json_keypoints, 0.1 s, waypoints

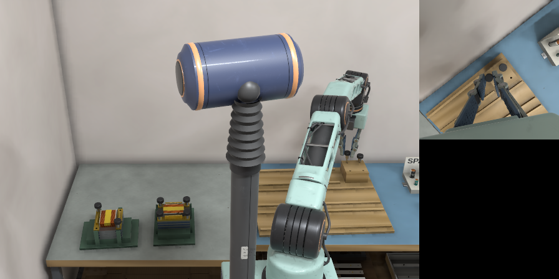R 696 -309 101, 16 -7 -99, -43 -90 0, 21. Base. Camera -963 244 1170, 85 -4 -52, -6 -100 -1
{"arm": {"points": [677.1, -301.0, 219.6, 704.5, -290.9, 101.5, 687.1, -327.7, 101.3]}, "base": [0.0, 0.0, 0.000]}

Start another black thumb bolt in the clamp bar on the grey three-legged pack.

{"arm": {"points": [677.3, -291.1, 278.0, 702.8, -285.0, 159.9, 689.2, -314.0, 159.7]}, "base": [0.3, 0.6, 0.000]}
